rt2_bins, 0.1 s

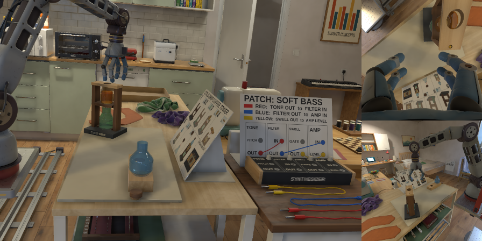R 663 442 295, -1 0 -100, 54 84 -1, 70, tips 18 -43 146, 18 43 147, -18 43 147, -18 -43 147. Base. Camera 663 -1099 547, 19 95 -27, 98 -17 8

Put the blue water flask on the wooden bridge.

0 132 109 124 128 128 128 113 128 128 128 128 128 128 128 128 128 128 128 128 128 128 128
